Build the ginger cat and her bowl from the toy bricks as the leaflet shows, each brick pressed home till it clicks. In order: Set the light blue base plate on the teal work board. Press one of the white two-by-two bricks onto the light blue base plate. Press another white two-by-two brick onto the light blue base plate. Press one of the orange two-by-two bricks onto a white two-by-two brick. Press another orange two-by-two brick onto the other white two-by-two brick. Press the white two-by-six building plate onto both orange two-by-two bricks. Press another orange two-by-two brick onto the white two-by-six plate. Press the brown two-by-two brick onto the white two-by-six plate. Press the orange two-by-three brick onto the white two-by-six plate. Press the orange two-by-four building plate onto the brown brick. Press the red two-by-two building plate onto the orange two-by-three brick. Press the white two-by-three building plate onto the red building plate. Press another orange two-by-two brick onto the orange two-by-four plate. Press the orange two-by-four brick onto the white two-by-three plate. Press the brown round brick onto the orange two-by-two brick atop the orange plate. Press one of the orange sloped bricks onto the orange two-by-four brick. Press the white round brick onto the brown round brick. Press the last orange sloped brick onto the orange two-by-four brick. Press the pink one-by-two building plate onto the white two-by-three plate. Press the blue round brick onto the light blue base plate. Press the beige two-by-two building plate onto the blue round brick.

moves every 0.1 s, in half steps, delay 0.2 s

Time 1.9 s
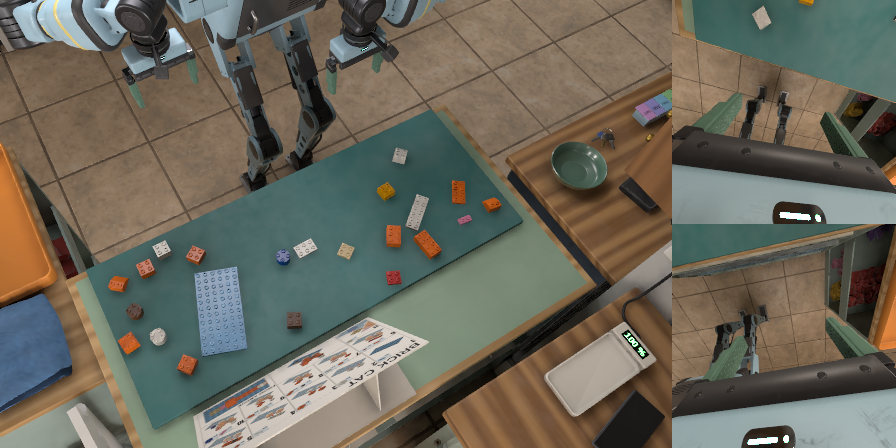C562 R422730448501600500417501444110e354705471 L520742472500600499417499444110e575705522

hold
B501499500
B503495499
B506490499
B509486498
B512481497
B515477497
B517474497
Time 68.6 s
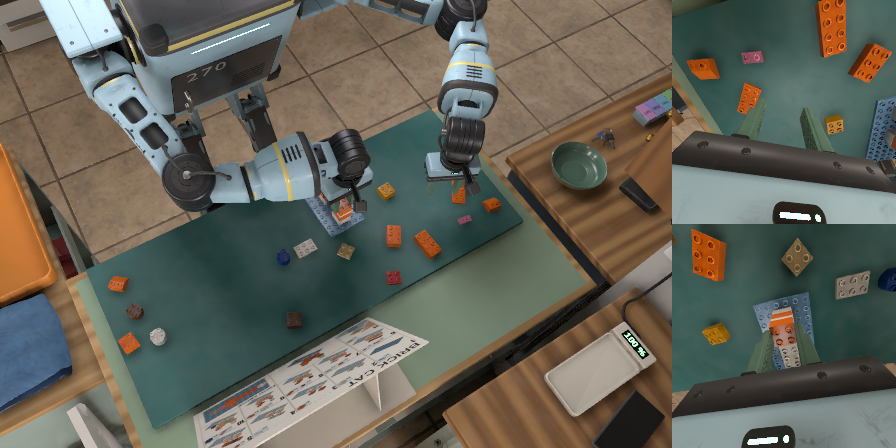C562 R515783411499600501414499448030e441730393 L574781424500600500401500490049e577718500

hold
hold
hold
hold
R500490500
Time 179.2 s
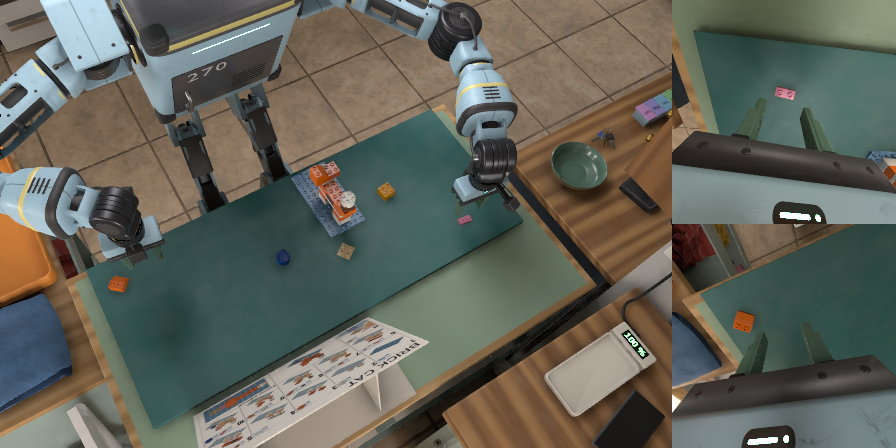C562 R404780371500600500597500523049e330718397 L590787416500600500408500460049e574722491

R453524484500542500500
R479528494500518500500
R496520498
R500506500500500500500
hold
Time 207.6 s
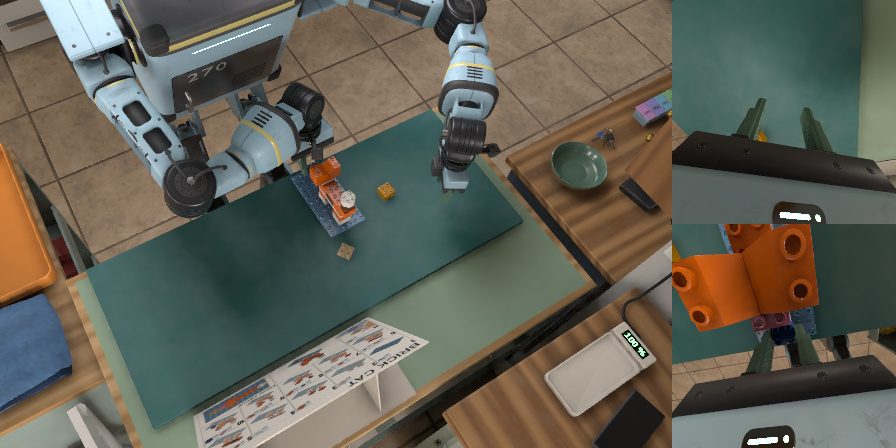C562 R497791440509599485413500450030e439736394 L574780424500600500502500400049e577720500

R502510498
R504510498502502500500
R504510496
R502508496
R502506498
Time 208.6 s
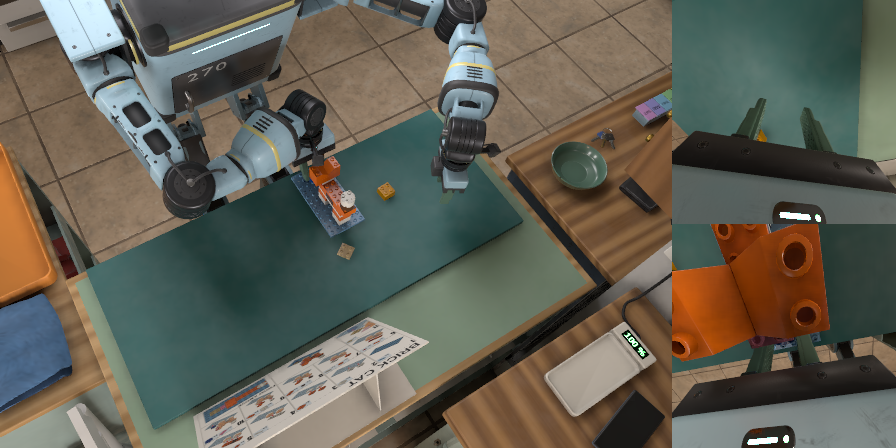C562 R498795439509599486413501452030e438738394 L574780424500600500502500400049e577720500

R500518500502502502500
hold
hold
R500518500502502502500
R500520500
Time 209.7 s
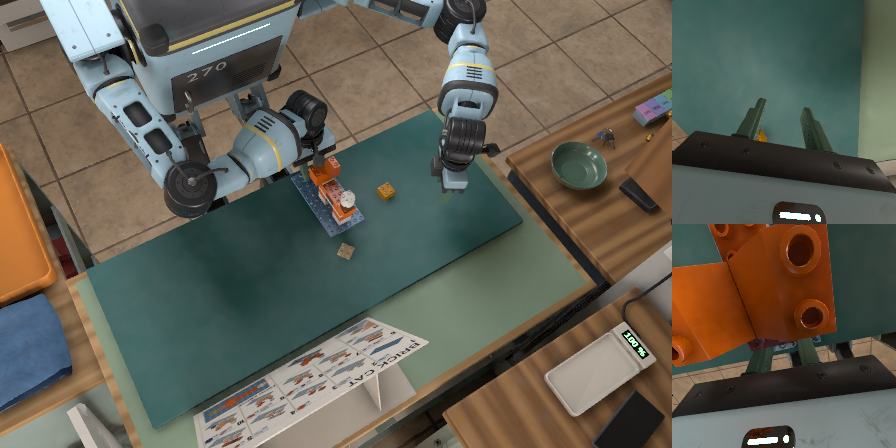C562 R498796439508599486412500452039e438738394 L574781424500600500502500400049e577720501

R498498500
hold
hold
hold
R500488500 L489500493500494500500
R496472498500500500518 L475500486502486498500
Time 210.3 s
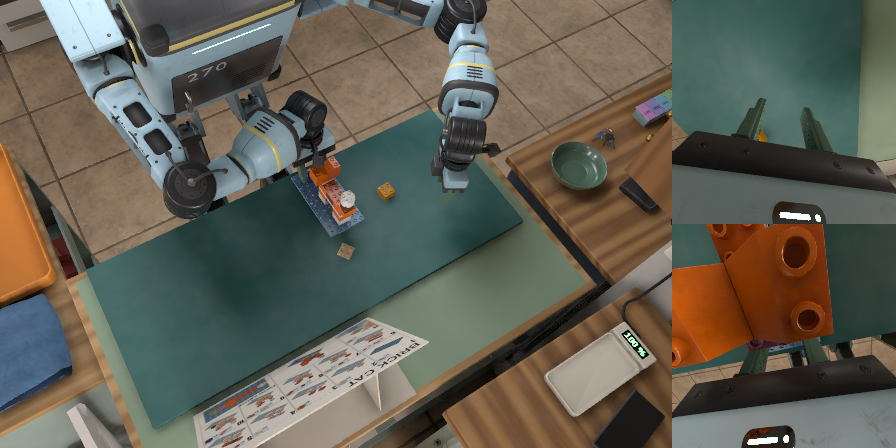C562 R498795439508599486412500452042e438738394 L574780424500600500502500400049e577720501

R475458486 L456500471502476496500
R448454474502500502500 L437498459500466494500
R423460462504500504500 L420496450501456492500e477498436
R406468455504498504500 L409496443503450492500
R398472452504498502500 L407496441503448492500
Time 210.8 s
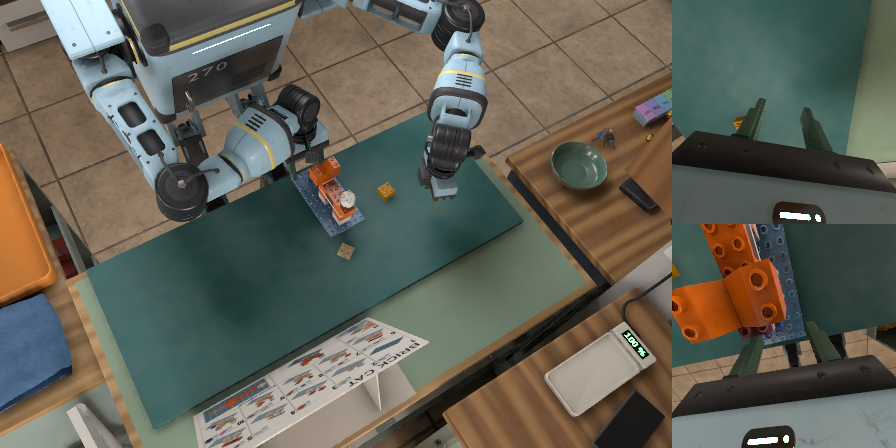C562 R488785434507599488412500452060e430733386 L560780415504600501529500404049e573721489

R396472450504498504500 L407496443503448492500
R398472452504498504500 L407496445504450494500
R400472450504498504500 L405496443504448494500
R403472443 L405496443504448494500
R407474437504500504500 L407500445506450494500
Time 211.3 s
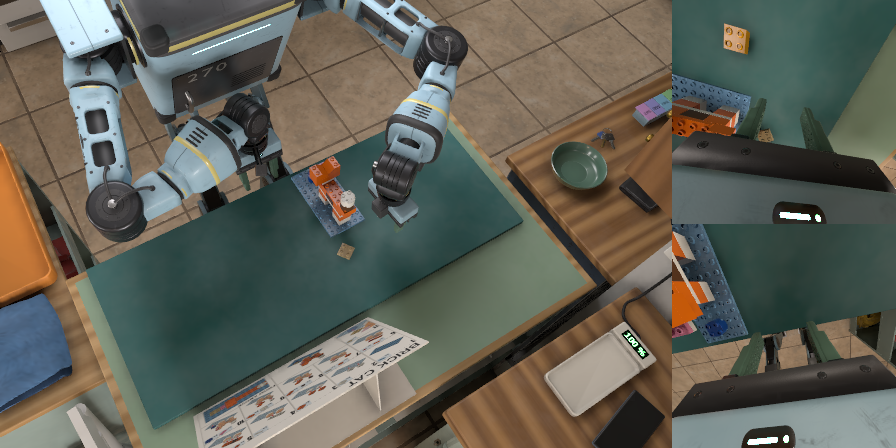C562 R462777422506600492413501450060e399727374 L537779400508599508567501426049e558722465

R414476428504498506500 L422514454506458496500
R425476418504498504500 L441530466504468498500
R439478409504498504500 L469534482502482498500
R448480402 L489528493
R456482397502500504500 L500516498498500500500
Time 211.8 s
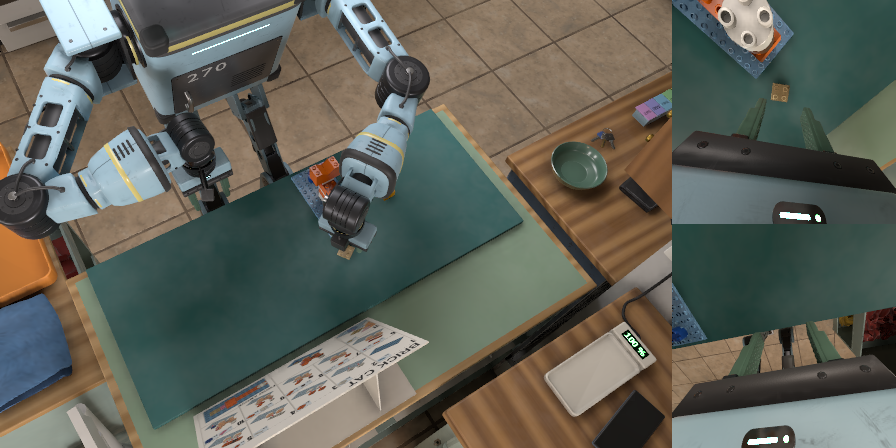C562 R439770402503600496414501449060e363719376 L516783388507598516590500457049e540725450

R462484395504498504500
R466488402504498504500
R471492416e481486510
R484506449500500502500
R494520480
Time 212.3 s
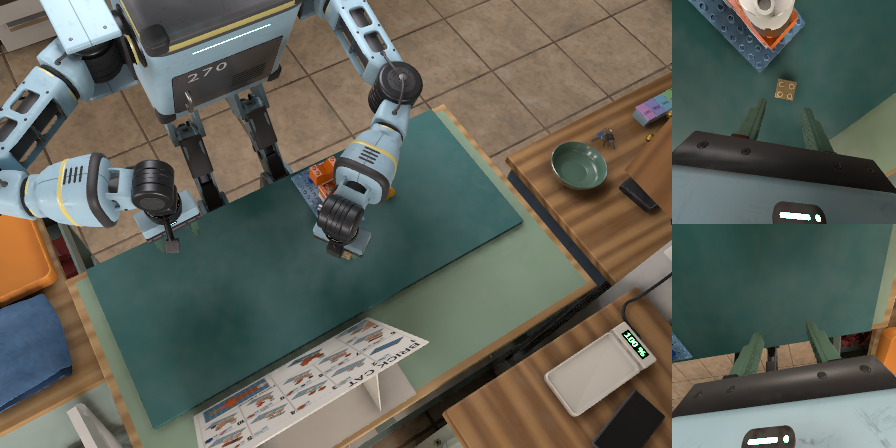C562 R427765372501600501414501448060e350714381 L516785387507598516591500458049e539726450

R500518496
L500500500
hold
hold
hold
L502506504
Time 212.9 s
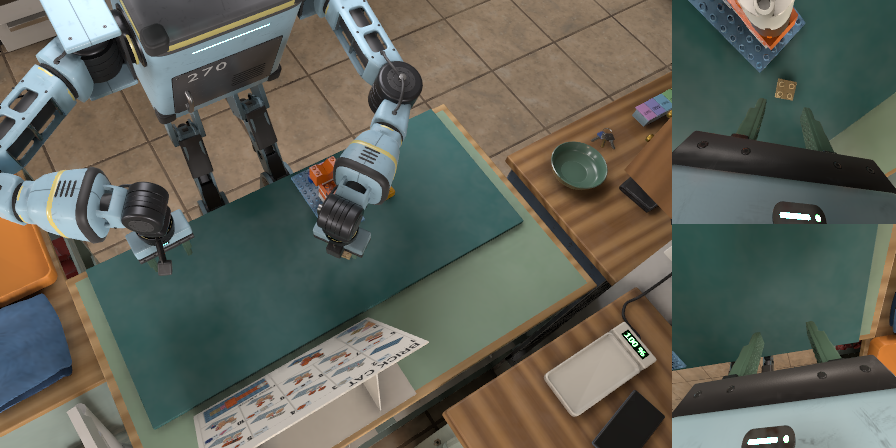C562 R426768369500600500414500448060e350715381 L516786387508598516591500458049e539726450

L502516506500498500500
L505528510
L507536513
L507540511
L505536508500498500500
L502528504
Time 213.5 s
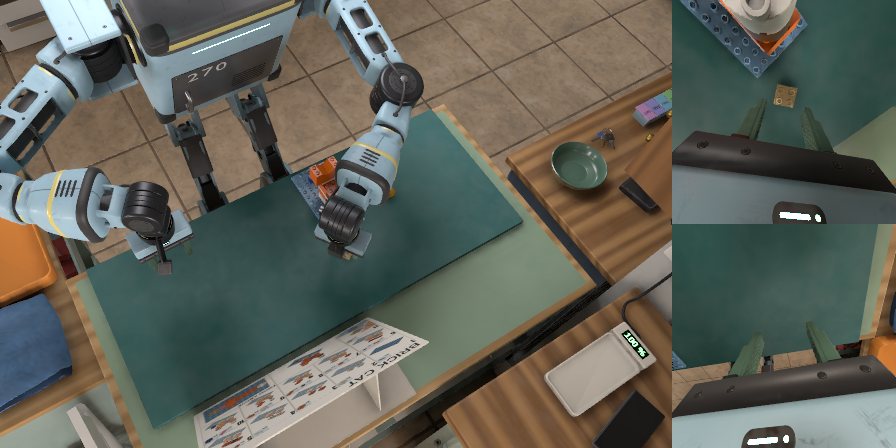C562 R426768370500600500414500448060e350715381 L517792390507598516591500459049e541730452

L502518502
L500508500
hold
hold
L500500500500500500470
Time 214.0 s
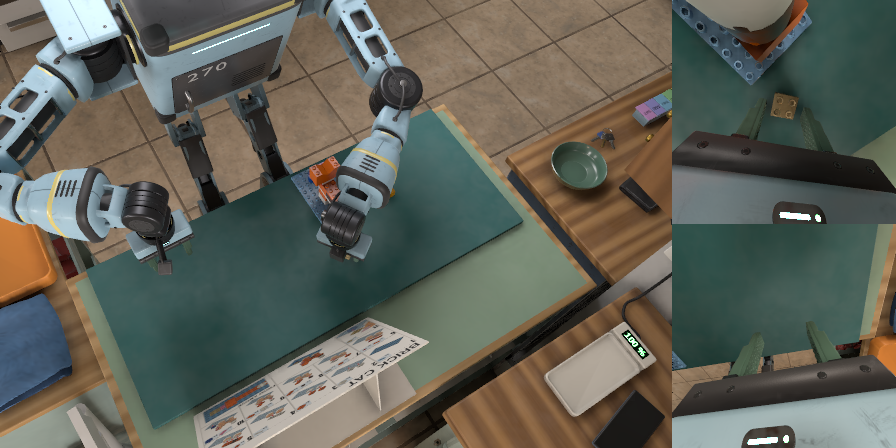C562 R426768370500600500414500448060e350715381 L518798391507598516591500460049e541732453

hold
hold
hold
hold
hold
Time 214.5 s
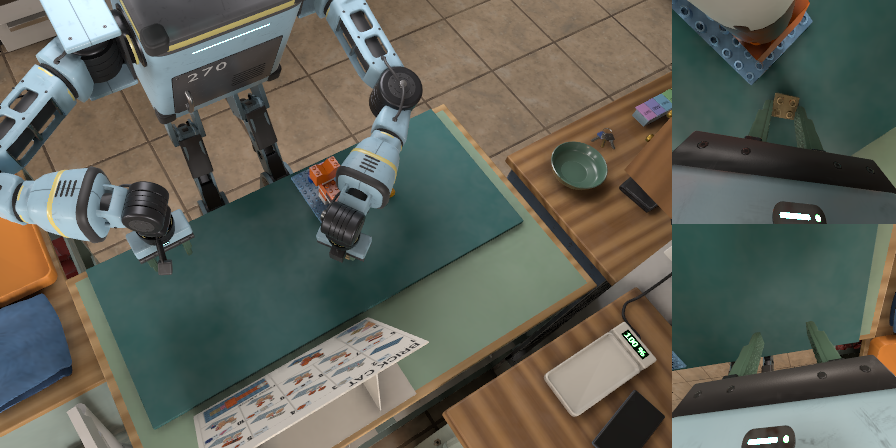C562 R426768370500600500414500448060e350715381 L518798391507598516591500460031e541732453

L500486500
L494472502500504500500
L475462512500522500500
L454460526500540500500
L435468537502556500500
L421478544502568502500
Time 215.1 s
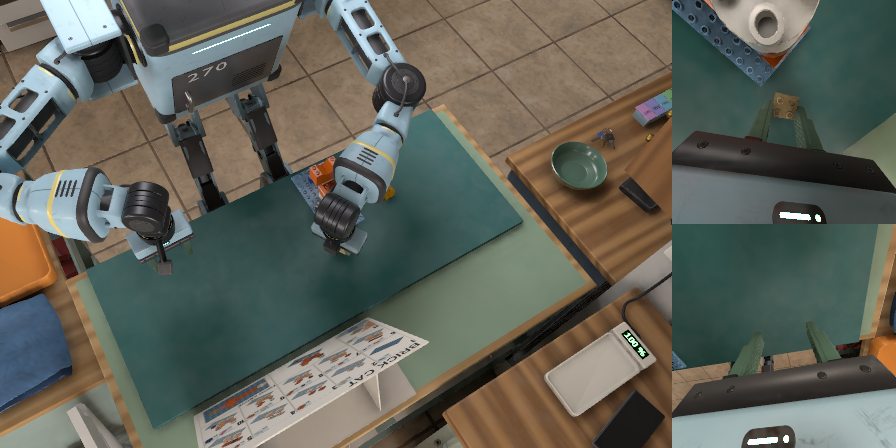C562 R426768370500600500414500448060e350715381 L510789394511599513581499441031e543728453

L413484547502572502500
L415484547502572500500
L417484547500572500500
L426484550500572502500
L442486557502572502500
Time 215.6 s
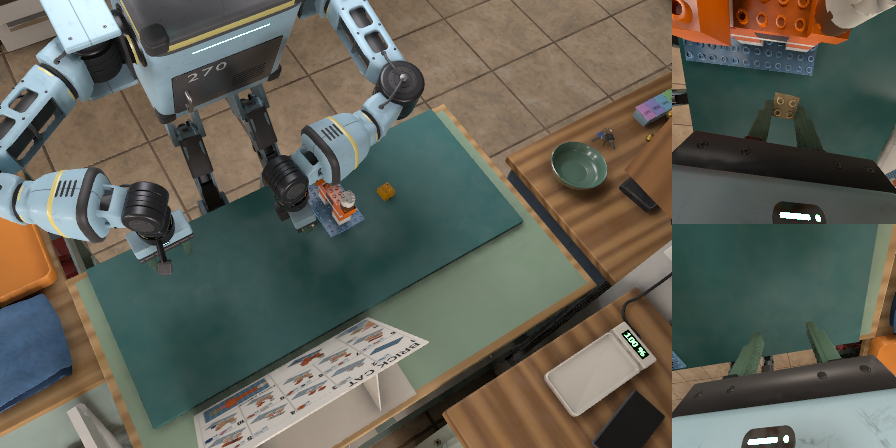C562 R426768369500600500414500448060e350715381 L487785407517598503523499403031e540726451

R500500500 L461488563502572500500
L484492572502572500500
L504492580502572502500
L529494588502572502500
L545496593500570500500
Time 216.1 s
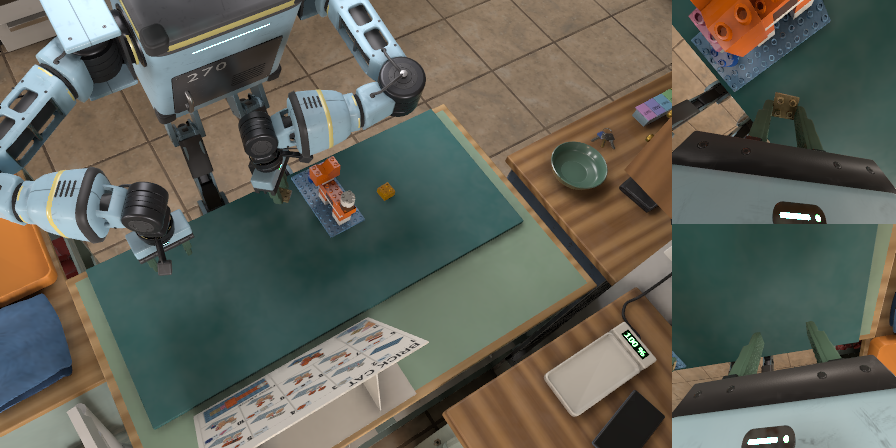C562 R426768369500600500414500448060e350715381 L480782425516598493461500408031e544722453

L551498590500564500500
L550502580502558500500
L543514541502540500500
L536526503502522500500
L525528484502510500500
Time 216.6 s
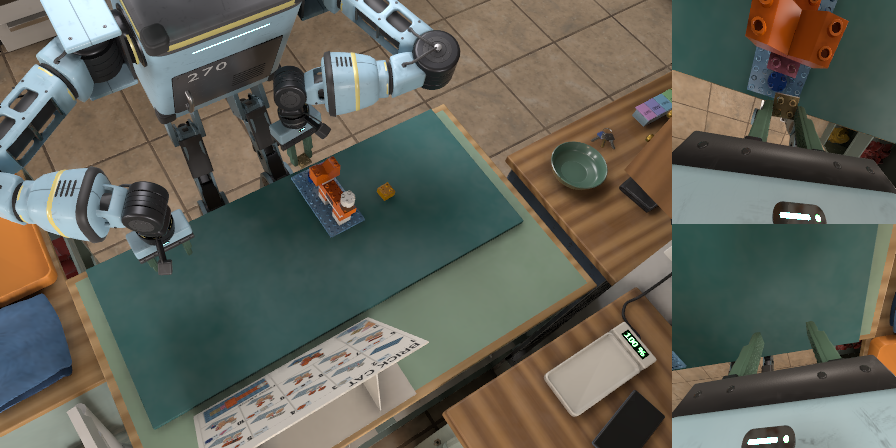C562 R426768370500600500414500448060e350715381 L494783446509598485416500445031e562719469

L517522481
L509512487
hold
hold
hold
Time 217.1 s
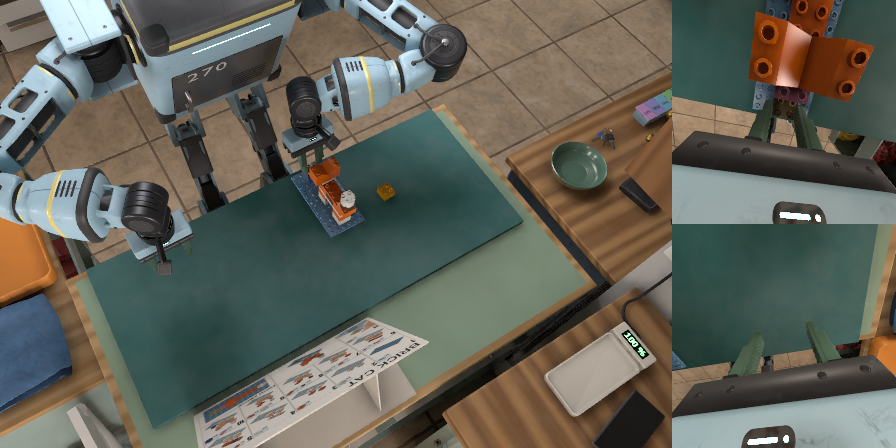C562 R426768369500600500414500448060e350715381 L497787442509599485415500447031e565720473

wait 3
L500504500
L500508500
L500510502500498500500
L502512502
L502512500
L504510496
